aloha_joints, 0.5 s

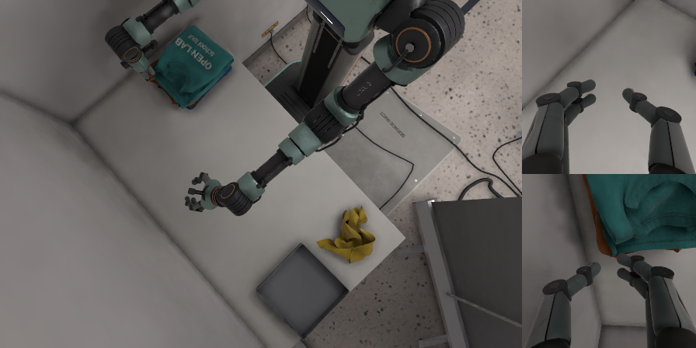R joints 12 12 77 6 -89 -89, 474 -351 117, -2 -11 -99, 6 99 -11, 22, tips 0 -20 145, 12 19 147, -12 19 147. L joints 23 -4 59 32 -60 26, 622 80 154, 37 -52 -77, -81 -58 0, 38, tips 0 28 146, 12 -27 146, -12 -27 147. Torso joints 942. Base. Camera 512 272 1322, -7 -7 -99, -74 67 0
[0.407, -0.069, 1.022, 0.563, -1.051, 0.447, 0.30, 0.000, 0.028, 0.146, 0.012, -0.027, 0.146, -0.012, -0.027, 0.147, 0.201, 0.209, 1.335, 0.098, -1.557, -1.559, 0.18, 0.000, -0.020, 0.145, 0.012, 0.019, 0.147, -0.012, 0.019, 0.147, 0.942, 0.000, 0.000, 0.000]

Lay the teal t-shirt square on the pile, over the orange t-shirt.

[0.408, -0.068, 1.020, 0.563, -1.050, 0.446, 0.30, 0.000, 0.028, 0.146, 0.012, -0.027, 0.146, -0.012, -0.027, 0.147, 0.160, 0.229, 1.448, 0.120, -1.631, -1.545, 0.18, 0.000, -0.021, 0.145, 0.012, 0.019, 0.147, -0.012, 0.020, 0.147, 0.942, 0.000, 0.000, 0.000]
